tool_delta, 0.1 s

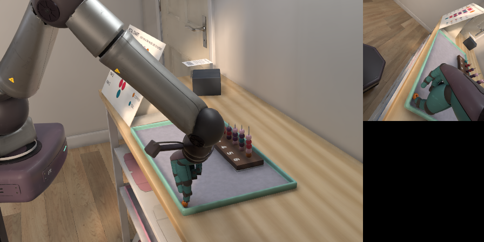R -25 557 900, 0 100 0, -33 0 95, 13, tips 15 27 125, 15 67 125, 6 44 74, -10 40 66, -21 39 59. Camera 598, -2 39 92, 100 5 0

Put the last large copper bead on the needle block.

R500500507500500500499t500500500i500500500m500499500r500500499l500500500
